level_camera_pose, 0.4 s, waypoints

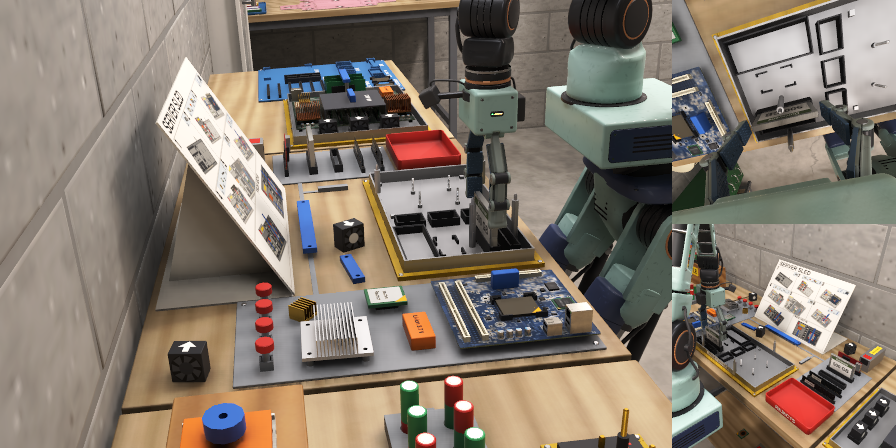R 197 443 1065, 0 100 0, -10 0 99, 112. Base. Camera 511, -2 40 92, 100 6 0
R549611516500600500490500599112 B500500500

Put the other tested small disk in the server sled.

R542598527500600500490500599116
